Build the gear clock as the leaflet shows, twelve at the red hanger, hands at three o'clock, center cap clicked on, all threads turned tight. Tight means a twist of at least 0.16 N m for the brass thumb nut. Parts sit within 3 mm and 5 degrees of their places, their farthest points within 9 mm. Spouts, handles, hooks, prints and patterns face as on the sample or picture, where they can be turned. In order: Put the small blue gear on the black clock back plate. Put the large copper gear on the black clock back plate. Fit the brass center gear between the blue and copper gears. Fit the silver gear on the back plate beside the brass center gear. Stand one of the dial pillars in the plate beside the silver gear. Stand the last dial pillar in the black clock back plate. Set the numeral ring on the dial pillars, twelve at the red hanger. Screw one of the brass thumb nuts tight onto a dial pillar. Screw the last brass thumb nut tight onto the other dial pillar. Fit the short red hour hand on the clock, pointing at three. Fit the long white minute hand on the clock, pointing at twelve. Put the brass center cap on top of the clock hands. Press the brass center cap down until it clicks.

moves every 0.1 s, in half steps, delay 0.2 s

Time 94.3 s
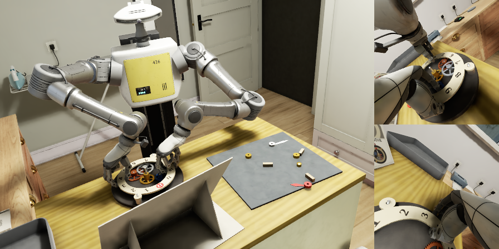C529 R415679480501600500412501453025t515529634i526571635m507568636r489546560e367583501 L461679495500600500588500547025t515470634i525431635m507427635r489453560e549653559

Rt499517495 Lt500483495
Rt499517495 Lt500483495
R499500502t499517495 L499500502t500483495
R499502502t499517495 L499502502t500483495
R498504504501500503500t499517495 L499504502498500499500t500483495
R498504504t499517495 L499504502t499483495
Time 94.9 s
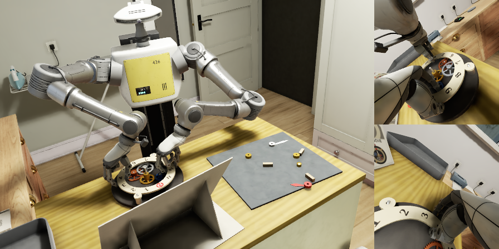C529 R415679480501600500412501453025t515529634i526571635m507568636r489546560e367583501 L461679495500600500588500547025t515470634i525431635m507427635r489453560e549653559

Rt499517495 Lt499483495
Rt499517495 Lt499483495
Rt499517495 Lt499483495
Rt499517495 Lt499483495
Rt499517495 Lt499483495
R501500503498500499500t499509498i499496499m500496499 Lt500492498i499504499m500504499
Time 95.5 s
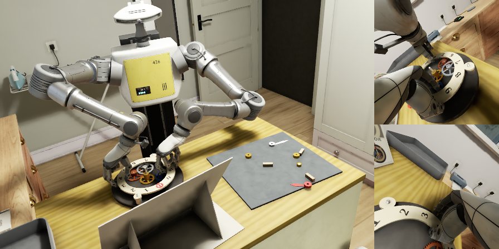C529 R415679480499600501412500453025t515528634i526571635m507568636r489546560e368583500 L461679495500600500588500547025t515470634i525431635m507427635r489453560e549653559

Rt500500501i500500501m500499500 L499500502502500501500t500501500i500501500m500501500
R499500502499500497500t500499500i500501500m500501500 Li500499500m500499500
R499500502 Li500499500
Rt500500499i500501499m500501499 Lt500499500i500498500m500498500
Rt500499500i500501500m500501500 L501500503t500501500
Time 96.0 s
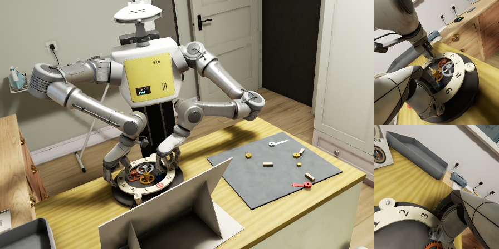C529 R415679480501600500412501453028t515526634i526573636m507569636r489546560e367583501 L461679495500600501588500547028t515473634i525430636m507426635r489453560e549653559

Rt499496500i500505500m500505500r500500501 Lt499504500i500495500m500495500
Rt499495500i500505500m500509500r500498505 Li500493500m500495500r500502505
Rt500497500m500507500r500497507 Lr500501505
Rt500501500i500501500r500497507 Lm500499500r500501506
Rt500501500r500499506 Lm500501500r500501506
